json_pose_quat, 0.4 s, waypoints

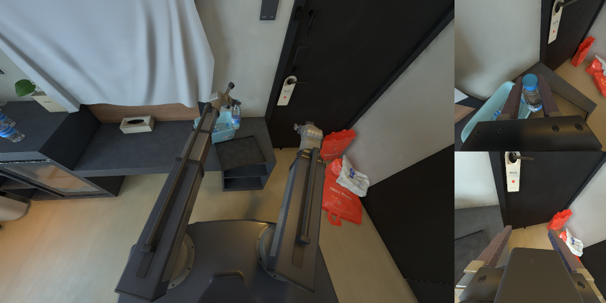R 592 -448 371, 74 -38 -56, -39 -91 10, 80. L 829 -104 367, 65 -50 -57, -61 -79 -1, 30. Camera 34 -4 956, 58 -3 -81, -5 -100 0
{"right": {"position": [0.592, -0.448, 0.371], "rotation": [0.137, 0.869, -0.154, 0.450], "gripper": 0.080}, "left": {"position": [0.829, -0.104, 0.367], "rotation": [0.146, 0.840, -0.285, 0.438], "gripper": 0.030}}

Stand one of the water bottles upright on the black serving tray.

{"right": {"position": [0.591, -0.448, 0.365]}, "left": {"position": [0.762, -0.213, 0.361], "rotation": [0.151, 0.838, -0.287, 0.438], "gripper": 0.000}}
